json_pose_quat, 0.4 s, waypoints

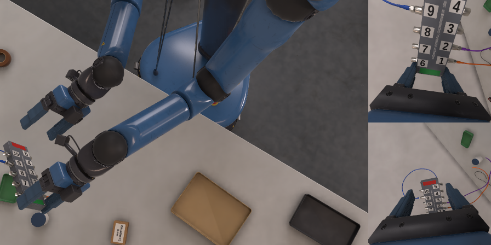R 588 -87 372, 94 -26 -23, -10 46 -88, 78. L 719 37 420, 93 -28 -23, -9 44 -89, 60. Base. Camera 461 270 1326, -11 -9 -99, -62 78 0
{"right": {"position": [0.588, -0.087, 0.372], "rotation": [0.472, -0.333, 0.712, -0.400], "gripper": 0.078}, "left": {"position": [0.719, 0.037, 0.420], "rotation": [0.463, -0.330, 0.712, -0.412], "gripper": 0.060}, "base": [0.000, 0.000, 0.000]}

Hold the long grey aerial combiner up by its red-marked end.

{"right": {"position": [0.587, -0.088, 0.373], "rotation": [0.468, -0.338, 0.705, -0.413], "gripper": 0.077}, "left": {"position": [0.719, 0.036, 0.419], "rotation": [0.461, -0.332, 0.711, -0.414], "gripper": 0.050}}
